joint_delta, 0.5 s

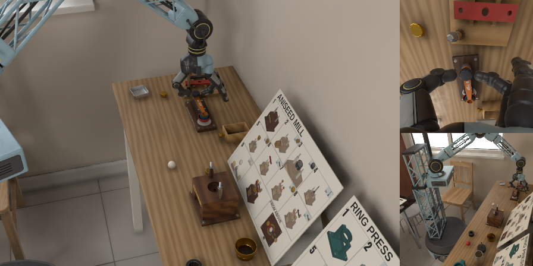R joints -19 57 -24 81 28 49 14, 845 51 56, 0 1 -100, 87 -49 0, 34, tips 0 -31 157, 30 103 173, 0 26 160, -30 102 173. Torso joints 568. Camera -75 -1192 1156, 46 61 -64, 80 -59 1

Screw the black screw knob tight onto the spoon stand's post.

R570481615498375479073499t500501500i500521485m500500500r500522485
